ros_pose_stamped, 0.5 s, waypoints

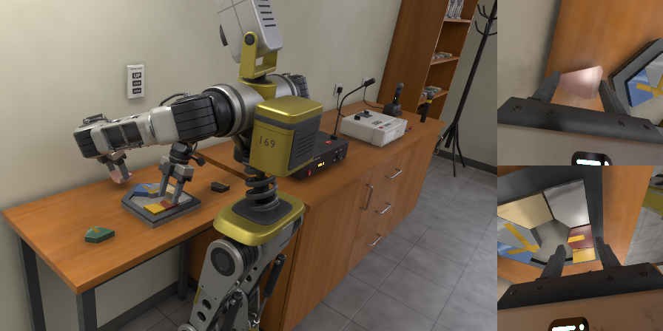R 294 53 861, 2 31 -95, -100 7 0, 54. L 546 53 856, 0 -36 -93, -100 1 0, 70. Base. Camera -509 835 1502, 50 -76 -41, -80 -58 11
right_pose: {position: {x: 0.2940, y: 0.0530, z: 0.8605}, orientation: {x: -0.672, y: 0.724, z: 0.107, w: 0.114}}
right_gripper: {position: 0.0541}
left_pose: {position: {x: 0.5463, y: 0.0527, z: 0.8555}, orientation: {x: 0.692, y: -0.697, z: 0.130, w: 0.131}}
left_gripper: {position: 0.0695}
base: {forward: 0.0000, left: 0.0000, turn_left: 0.000}

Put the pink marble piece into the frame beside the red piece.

right_pose: {position: {x: 0.2939, y: 0.0510, z: 0.8651}, orientation: {x: -0.670, y: 0.726, z: 0.105, w: 0.113}}
left_pose: {position: {x: 0.5455, y: 0.0532, z: 0.8623}, orientation: {x: 0.697, y: -0.693, z: 0.131, w: 0.130}}
left_gripper: {position: 0.0593}
base: {forward: -0.0001, left: 0.0000, turn_left: 0.000}
